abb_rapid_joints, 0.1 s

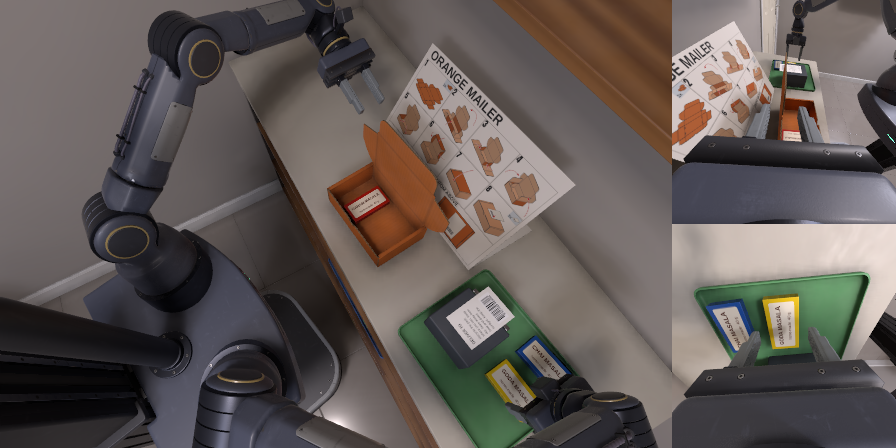R joints 43 40 11 73 -17 62 -112, 469 -496 68, 2 17 -98, -99 11 0, 69. L joints 1 54 -19 54 60 98 66, 598 119 250, -12 -93 -35, -99 11 4, 40. Torso joints 555. Base. Camera 231 -288 865, 21 35 -91, 78 -62 -6
T_ROB_R: MoveAbsJ [43.4,39.6,11.2,72.9,-16.6,62.3,-112.2], vmax, fine, tool0;
T_ROB_R: g_MoveTo 68.8;
T_ROB_L: MoveAbsJ [1.3,54.1,-18.8,53.9,59.8,98.1,66.3], vmax, fine, tool0;
T_ROB_L: g_MoveTo 39.7;
Set_torso [554.9];
Set_base [0.0,0.0,0.0];

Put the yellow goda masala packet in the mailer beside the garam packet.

T_ROB_R: MoveAbsJ [43.2,39.9,11.0,73.4,-16.9,61.2,-111.8], vmax, fine, tool0;
T_ROB_L: MoveAbsJ [1.3,54.1,-18.8,53.9,59.8,98.1,66.2], vmax, fine, tool0;
